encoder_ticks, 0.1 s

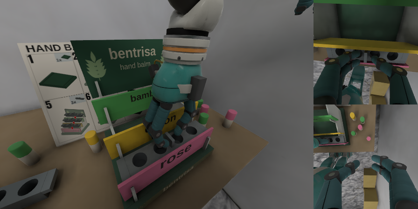R joints 96 119 -68 129 -63 95 -57, 269 -399 344, 0 -1 -100, 3 -100 1, 27, tips 0 -23 146, 12 22 147, -12 22 147. L joints 106 6 -91 87 -84 75 13, 305 -147 116, -1 6 -100, 3 -100 -6, 26, tips 0 22 145, 12 -21 146, -12 -21 147. Torso joints 479. Base. Head -30 33. Camera 185 -44 293, 72 -42 -55, -50 -87 0
3141,3401,1272,3518,1327,3134,1397,27,0,-23,146,12,22,147,-12,22,147,3260,2114,1012,3039,1089,2897,2196,26,0,22,145,12,-21,146,-12,-21,147,479,0,0,2048,1708,2426

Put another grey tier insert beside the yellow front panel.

3141,3400,1272,3518,1327,3134,1398,27,0,-23,146,12,22,147,-12,22,147,3289,2138,1044,3060,1119,2924,2196,26,0,22,145,12,-21,146,-12,-22,146,479,0,0,2048,1708,2426
